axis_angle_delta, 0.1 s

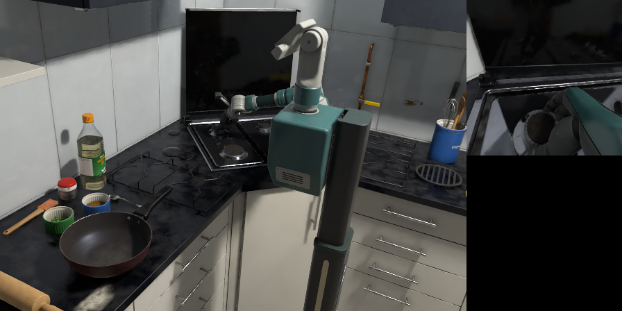R 592 -560 927, 48 11 -87, 23 -97 0, 39, tips 15 9 125, 16 81 126, 7 45 62, -10 43 56, -22 42 51. Base. Camera -250 1185 1751, 36 -82 -45, -90 -42 6

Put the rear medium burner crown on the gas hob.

position: -0.3 -0.3 -0.2; rotation: -0.96 -0.15 -0.24 0.1; gripper: 2.4; thumb: 0.2 1.5 -0.1; index: 0.0 -1.5 -0.2; middle: 0.0 -0.1 0.1; ring: 0.0 -0.1 0.0; little: 0.1 0.0 0.0
base: 0.0 0.0 0.0
